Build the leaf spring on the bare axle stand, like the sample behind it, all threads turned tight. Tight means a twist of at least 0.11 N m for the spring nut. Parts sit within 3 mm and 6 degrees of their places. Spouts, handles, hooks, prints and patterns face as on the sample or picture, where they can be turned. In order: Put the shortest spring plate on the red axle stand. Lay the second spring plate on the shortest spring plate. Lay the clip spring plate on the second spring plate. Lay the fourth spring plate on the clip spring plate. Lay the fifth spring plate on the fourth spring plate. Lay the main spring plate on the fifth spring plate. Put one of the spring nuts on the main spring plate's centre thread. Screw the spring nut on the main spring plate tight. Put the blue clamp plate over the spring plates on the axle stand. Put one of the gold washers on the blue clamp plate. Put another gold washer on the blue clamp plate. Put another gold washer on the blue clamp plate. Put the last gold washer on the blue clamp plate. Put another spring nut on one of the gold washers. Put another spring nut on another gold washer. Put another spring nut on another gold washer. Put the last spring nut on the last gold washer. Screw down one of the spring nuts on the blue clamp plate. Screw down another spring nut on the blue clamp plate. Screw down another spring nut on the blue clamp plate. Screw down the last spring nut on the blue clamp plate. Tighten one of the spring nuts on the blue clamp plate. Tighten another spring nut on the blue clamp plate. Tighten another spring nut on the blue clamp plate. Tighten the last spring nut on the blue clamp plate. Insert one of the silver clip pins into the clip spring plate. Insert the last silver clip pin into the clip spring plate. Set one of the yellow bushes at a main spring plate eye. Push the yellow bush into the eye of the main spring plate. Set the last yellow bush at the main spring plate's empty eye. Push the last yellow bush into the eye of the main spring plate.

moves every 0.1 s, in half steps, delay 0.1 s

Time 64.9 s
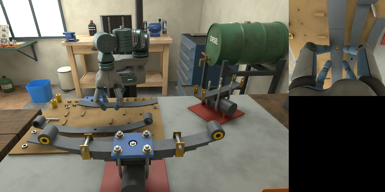C528 R462593417500600500431500427054t500464656i536500656m500536657r464500657e485539478

R500472504i453501470m501452470r547501470
Ri453501470m501452470r547501470
Ri453501470m501452470r547501470
Ri453501471m501452470r547501471
Ri453501471m501452470r547501471
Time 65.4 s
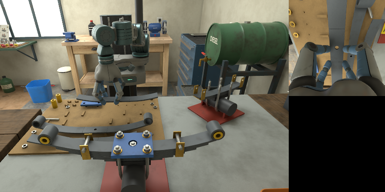C528 R463589418500600500431500427054t500464656i536500656m500536657r464500656e485532479

R500494500i453502470m501452470r547502470
R505490497i453502470m501452470r547502470
R510486494i453502470m501452470r547502470
R517480489499502498500i453502470m501452470r547502470
R522476486499504498500i453502470m501452470r547502471
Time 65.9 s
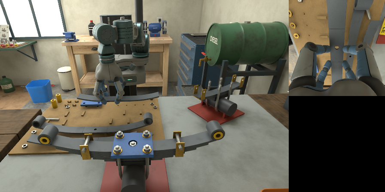C528 R464588417500600500431500428054t500464656i536500656m500536657r464500656e486531479

R529470482i453502470m501452470r547502471
R532466479501504497500i453502470m501452470r547502471
R536462479501506497500i453502470m501452470r547502471
R541460478499506498500i453502470m501452470r547502471
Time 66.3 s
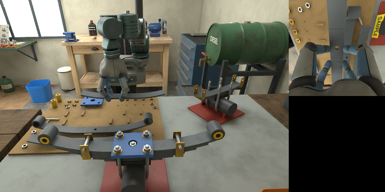C528 R470582413500600500429501430054t500464656i536500656m500536657r464500656e488526476

R544456479499504498500i453502470m501452470r547502471
R545452478499506498500i453502470m501452470r547502471
R545452481499508498500i453502470m501452470r547502471
R544452484499506498500i453502470m501452470r547502471
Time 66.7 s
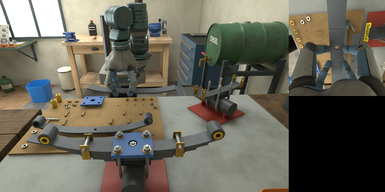C528 R480573408500600500425500433054t500464656i536500656m500536657r464500656e492518473

R546450487499506498500i453502470m501452470r547502471
R544452491501506497500i453502470m501452470r547502471
R546456494501506497500i453502470m501452470r547502471
R551460498i453502470m501452470r547502471
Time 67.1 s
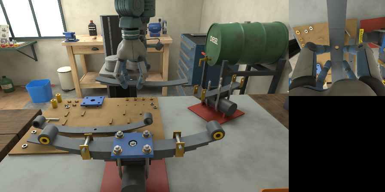C528 R490564405500600500422500437054t500464656i536500656m500536657r464500656e493508472

R567464504499496498500i453502470m501452470r547502471
R601468516499486498500t500531486i453502470m501452470r547502471e512476523
R618478529499478498500i453502470m501452470r547502471e526484533
R600486533501478497500i453502470m501452470r547502471e526496533
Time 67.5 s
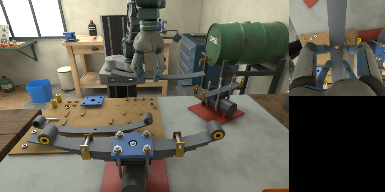C528 R507558407499600500426500433054t500464656i536500656m500536656r464500656e494502475

R562488522500484496500i453502470m501452470r547502471e519502526
R531488511500490496500i453502470m501452470r547502471e506500513
R522486508500494496500i453502470m501452470r547502471e491492501
R524488511501494497500i453502470m501452470r547502471e483490499
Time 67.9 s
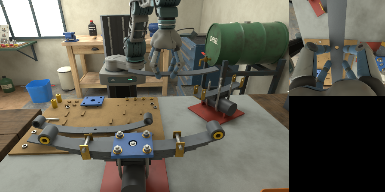C528 R519558412500600500433500426054t500464656i536500656m500536656r464500656e497500480

R531492518499492498500i453502470m501452470r547502471e484486501
R535500528499490498500i453502470m501452470r547502471e480480506
R534502535499486498500i453502470m501452470r547503471e478484507
R538498540499484498500i453502470m501452470r547503471e482486509
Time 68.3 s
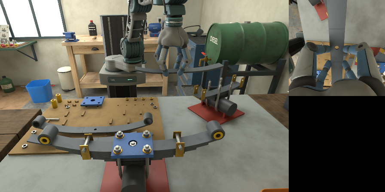C528 R526557416500600500438500422054t500464656i536500656m500536656r464500656e495497481

R539498549501484497500i453503470m501452470r547503471e485488514
R538498552501484497500i453503470m501452470r547503471e486488516
R534498552499484498500i453503470m501452470r547503471e486490516
R525498550500486500500i453503470m501452470r547503471e485490514
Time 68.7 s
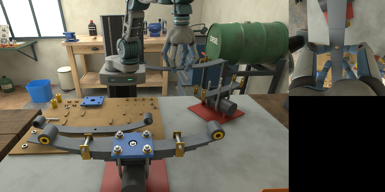C528 R535557428500600500449500414054t500464656i536500656m500536656r464500656e491494485

R520496546502488499500i453503470m502452470r547503471e486492511
R516496540501488497500t500530486i453503470m502452470r547503471e486494511
R509498532501490497500i453503470m502452470r547503471e487494509
R506496525i453503470m502452470r547503471e489496505
